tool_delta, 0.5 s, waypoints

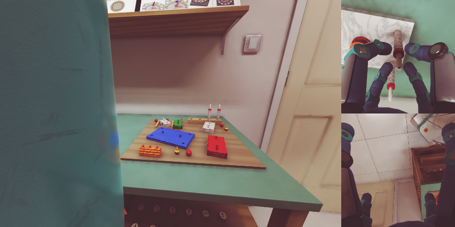R 367 -211 -329, 0 100 0, -51 0 86, 126, tips 0 -73 123, 72 0 123, 0 72 123, -72 0 123. L -519 135 558, -2 100 5, -67 2 -74, 27, tips 0 21 123, 20 0 123, 0 -20 123, -20 0 123. Base. Head 60 16. Camera 1036, 0 27 96, 100 0 0

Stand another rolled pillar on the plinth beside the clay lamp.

R500500500r500500500 L544424439501501500501t500499500i499500500m500499500r500500500 B500500500 E500500
